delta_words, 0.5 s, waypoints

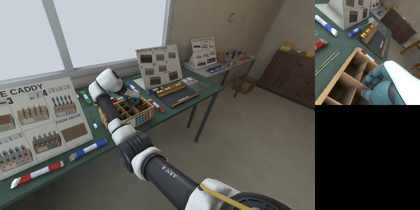R -100 467 578, 2 100 0, 75 -2 66, 0, tips 16 42 124, 24 53 125, 6 54 125, -10 40 61, -20 38 54. Base. Head -40 32. Camera 1338, 6 61 79, 100 -9 0

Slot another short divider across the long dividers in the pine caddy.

R down 14 tipaway 0t500499500i500501500m500501500r500500501l501500500 B501500499 E505500
